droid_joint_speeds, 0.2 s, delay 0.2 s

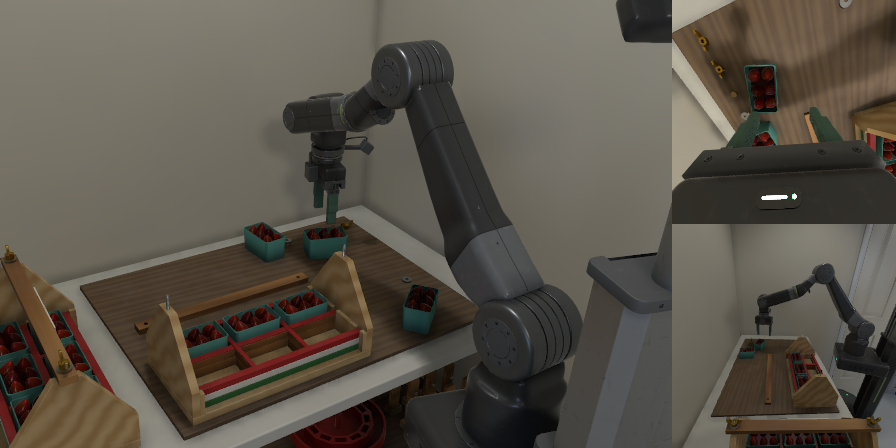R joints -17 53 57 0 70 103, 688 120 143, 0 0 -100, -100 -5 0, 73. Torso joints 455. Base. Camera -676 552 834, 85 -29 -45, -29 -95 5

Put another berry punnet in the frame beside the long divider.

[0.05, 0.16, -0.12, 0.02, -0.06, 0.03, 0.34, 0.000, 0.000, 0.000, 0.00]
